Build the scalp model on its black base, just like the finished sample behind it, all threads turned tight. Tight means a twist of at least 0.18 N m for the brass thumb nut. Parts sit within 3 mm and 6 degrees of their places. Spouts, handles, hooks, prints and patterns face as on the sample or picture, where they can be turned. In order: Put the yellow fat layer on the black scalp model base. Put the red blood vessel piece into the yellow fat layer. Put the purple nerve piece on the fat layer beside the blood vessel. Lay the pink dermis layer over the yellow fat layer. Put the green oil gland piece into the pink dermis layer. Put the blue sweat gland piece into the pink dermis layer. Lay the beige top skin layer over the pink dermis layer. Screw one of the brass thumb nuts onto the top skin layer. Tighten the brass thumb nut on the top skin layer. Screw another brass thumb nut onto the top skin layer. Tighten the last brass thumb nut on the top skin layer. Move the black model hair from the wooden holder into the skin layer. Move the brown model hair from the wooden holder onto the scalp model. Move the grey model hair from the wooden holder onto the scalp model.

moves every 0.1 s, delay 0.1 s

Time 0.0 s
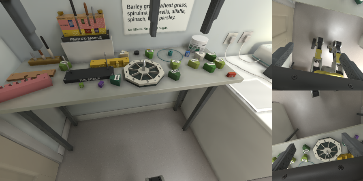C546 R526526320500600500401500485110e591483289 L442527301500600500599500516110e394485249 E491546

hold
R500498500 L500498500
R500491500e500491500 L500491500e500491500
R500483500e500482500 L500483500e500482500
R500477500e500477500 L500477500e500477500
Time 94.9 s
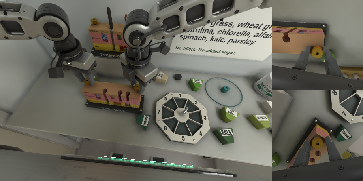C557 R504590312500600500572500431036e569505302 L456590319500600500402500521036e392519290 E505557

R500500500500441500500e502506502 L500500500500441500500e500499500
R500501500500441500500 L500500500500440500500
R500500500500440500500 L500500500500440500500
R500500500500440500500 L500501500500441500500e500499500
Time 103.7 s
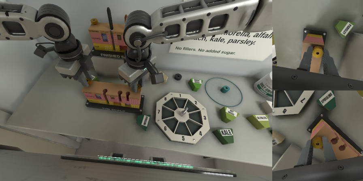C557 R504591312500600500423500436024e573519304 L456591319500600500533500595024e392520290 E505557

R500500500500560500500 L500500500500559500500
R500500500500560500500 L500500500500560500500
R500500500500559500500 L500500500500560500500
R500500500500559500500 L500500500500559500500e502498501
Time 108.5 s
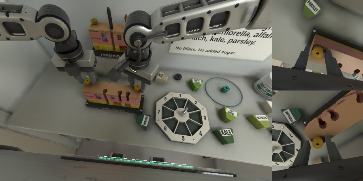C557 R504591312500600500409500542037e573517304 L456591319500600500599500511036e392520290 E505557

R500500500500441499500 L500499500500441500500
R500500500500441499500e500499500 L500500500500441500500
R500500500500442500500 L500500500500442500500
R500500500500444500500 L500500500500444500500e500498500
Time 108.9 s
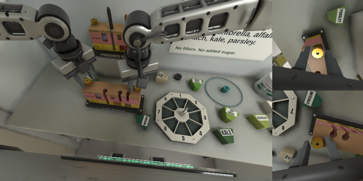C557 R504591312500600500409500458037e573518304 L456591319500600500556500583036e392520290 E505557

R500500500500455500500 L500500500500454500500
R499500500500468500464 L500500500500468500464
R500500500500482500500 L500500500500483500500
R500500500500497500500 L500500500500497500500
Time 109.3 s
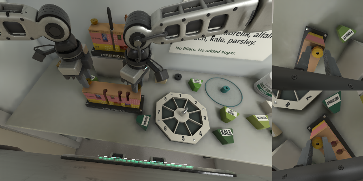C557 R504591312500600500448500414024e573520304 L456591319500600499499501600024e392520290 E505557

R500500500500523500500 L500500500500522500500
R500500500500546500500 L500500500500546500500e500498500
R500500500500557500500 L500500500500557500500
R500500500500559500500 L500500500500559500500
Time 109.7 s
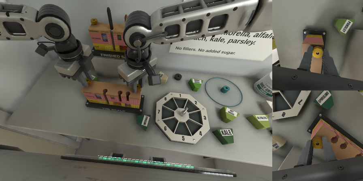C557 R504591312500600500418500443023e573519304 L456591319500600499540501591024e392520290 E505557

R500500500500559500500e499495500 L500500500500559500500e501499500
R500500500500559500500 L500500500500559500500
R500500500500559500500 L500500500500559500500
R500500500500559500500 L500500500500559500500e500500500
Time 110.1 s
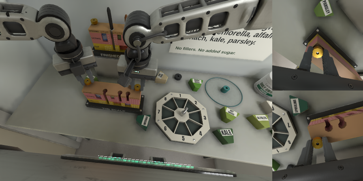C557 R504591312500600500404500527023e573518304 L456591319500600500596500528024e392520290 E505557

R500500500500559500500 L500500500500559500500
R500500500500559500500 L500500500500559500500
R500500500500559500500e498493499 L500500500500559500500e500498500
R500500500500559500500 L500500500500559500500
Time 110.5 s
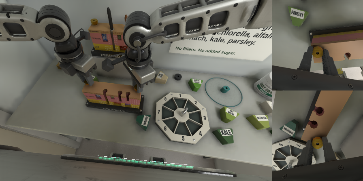C557 R504592312500600500459500591023e573517304 L456591319500600500583500444024e392521290 E505557

R500500500500559500500 L500500500500559500500
R500500500500559500500 L500500500500559500500e499498499
R500500500500559500500 L500500500500560500500
R500500500500559500500 L500500500500560500500
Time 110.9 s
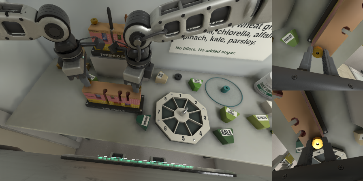C557 R504591312500600500544500590023e572514303 L456591319500600500510500400024e392519290 E505557

R500500500500559500500e497492499 L500500500500559500500
R500500500500559500500 L500500500500559500500
R500500500500559500500 L500500500501559500500e499498499
R500500500500557499500 L500500500501557500500
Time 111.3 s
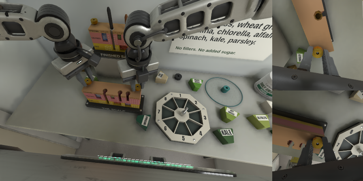C557 R504591312500600500597500524023e571511303 L456591319500600500429500429024e392520290 E505557

R500500500500549499500 L500500500500548500500
R500500500500539500500 L500500500500539500500
R500500500500534500500 L500500500500535500500
R500500500500532500500 L500500500500532500500e500498500
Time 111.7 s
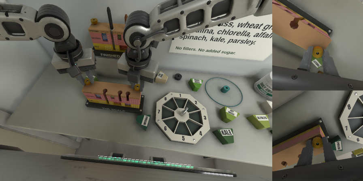C557 R504591312500600500591500459023e570509303 L456591319500600500401500487024e392520290 E505557

R500500500500521500500 L500500500500521500500
hold
hold
hold
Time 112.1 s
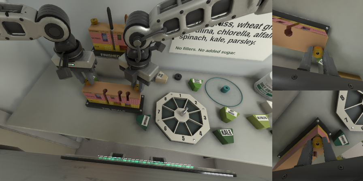C557 R504591312500600500579500439023e570508302 L456591319500600500400500510024e392520290 E505557

R500500500500502500512 L500500500500502500511
hold
hold
hold
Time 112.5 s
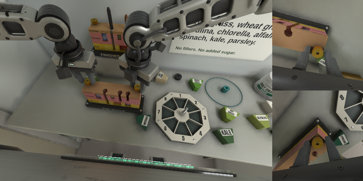C557 R504591312500600500579500438035e570508302 L456591319500600500401500511035e392520290 E505557

R500497500 L500497500
R500491500 L500491500
R503485499 L498481503500498500500
R508480499 L496470507500493500500
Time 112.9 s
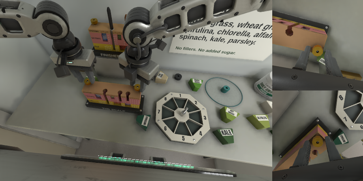C557 R504589312500600500578500438035e570508302 L456589319500600499401500512035e392519290 E505557

R518482498 L491469516500484500500
R530490496 L484477527500474500500
R541497494 L479488536500466500492e501495500
R550499493 L475495543500459500500e505494504
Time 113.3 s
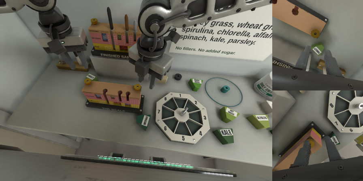C557 R514583311500600500578500438035e578504299 L451577328501600500402501482035e391516288 E505557

R556499492e549496474 L473499546500455500500
R557499492 L472500547500455500500
R553499492 L473501547500455501500
R548500493 L473501546501456501500
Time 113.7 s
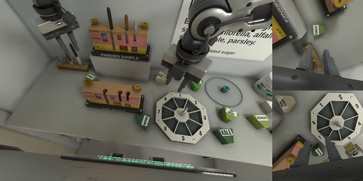C557 R537583308499600500578501438035e600503288 L439577347501600499433500426027e394514291 E505557

R537500495 L476501540501461501500
R524499497 L481501532500469500500
R513499498 L488502522500479500500
R505500499 L494505511501489500500
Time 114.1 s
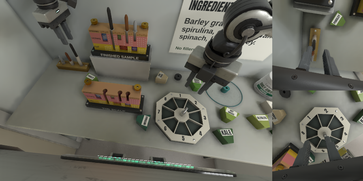C557 R551582306499600500578501438035e613505277 L430577363501600499480500402027e400516297 E505557

L498506504
L499506501
L500504501
L500502500e501497500
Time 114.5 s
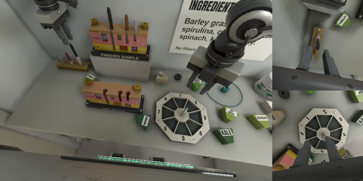C557 R552582305500600500578500438035e614506276 L429579365500600500486500401027e401517298 E505557

hold
hold
hold
L500505500
L500510500
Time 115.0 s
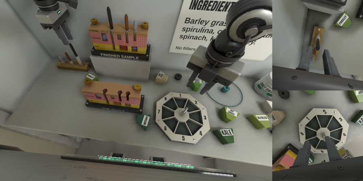C557 R552582305500600500578500438035e614505276 L429579365500600500486500401027e402516298 E505557

L499515500
L499516500
L500513500
L500509500500501501500
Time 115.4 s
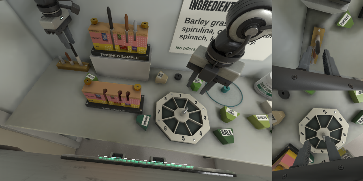C557 R552582305500600500578500438035e614505276 L429585365500600500486500401027e402519299 E505557

L500505500
L500503500500500500473
hold
L500501500500499500500
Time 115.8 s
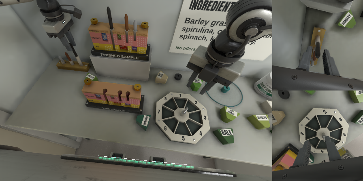C557 R552582305500600500578500438035e614505276 L429588365500600500485500401021e402520299 E505557

L500500500500499500500
hold
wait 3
L500497500
L500493500
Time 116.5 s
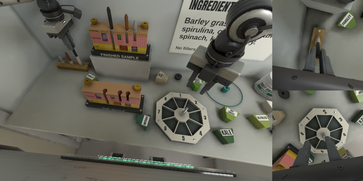C557 R552582305500600500578500438035e614505276 L429588365500600500486500401010e402520299 E505557

L500488500
L501483500
L503472497
L507461492e497481494
